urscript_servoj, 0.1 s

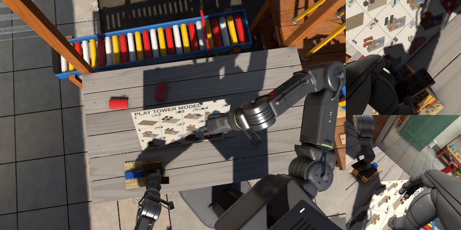R joints 100 55 -73 135 95 -70 28, 368 -79 1149, 0 0 -100, 54 84 0, 42, tips 13 12 104, 20 67 106, 6 66 105, -8 34 55, -18 33 50. L joints 38 78 -71 136 47 -44 30, 347 202 870, -9 -2 -100, -78 62 6, 17, tips 14 -18 91, 14 -58 92, 5 -38 53, -8 -35 47, -18 -35 43. Torso joints 745. Base. Camera 402 90 1933, 12 -12 -98, -65 -76 1
servoj([1.7442, 0.9523, -1.2738, 2.3534, 1.6656, -1.2227, 0.4805]) # right
rq_move(121) # right
set_thumb([0.013, 0.012, 0.104]) # right
set_index([0.020, 0.067, 0.106]) # right
set_middle([0.006, 0.066, 0.105]) # right
set_ring([-0.008, 0.034, 0.055]) # right
set_little([-0.018, 0.033, 0.050]) # right
servoj([0.6625, 1.3570, -1.2395, 2.3711, 0.8152, -0.7615, 0.5177]) # left
rq_move(202) # left
set_thumb([0.014, -0.018, 0.091]) # left
set_index([0.014, -0.058, 0.092]) # left
set_middle([0.005, -0.038, 0.053]) # left
set_ring([-0.008, -0.035, 0.047]) # left
set_little([-0.018, -0.035, 0.043]) # left
set_torso([0.745])
set_base([0.000, 0.000, 0.0000])

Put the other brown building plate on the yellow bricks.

rq_move(122) # right
set_middle([0.006, 0.067, 0.105]) # right
servoj([0.6488, 1.3795, -1.2321, 2.3114, 0.8267, -0.7197, 0.5428]) # left
rq_move(250) # left
set_thumb([0.014, -0.024, 0.089]) # left
set_index([0.015, -0.050, 0.089]) # left
set_middle([0.005, -0.037, 0.054]) # left
set_ring([-0.008, -0.035, 0.048]) # left
set_little([-0.018, -0.034, 0.044]) # left
set_base([0.000, 0.000, 0.0002])
